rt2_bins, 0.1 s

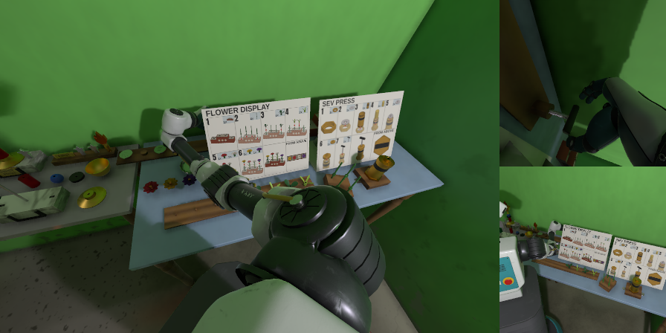R 544 -567 110, -54 -63 -56, 76 -65 -1, 69, tips 15 5 124, 24 89 126, 6 89 125, -10 40 66, -21 39 59. Base. Head -56 47. Camera 78 -86 622, 32 -55 -77, -83 -56 5

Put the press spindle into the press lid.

0 126 125 126 128 128 128 71 128 128 128 128 128 128 128 128 128 128 128 128 128 128 128 128 128 128 128 128
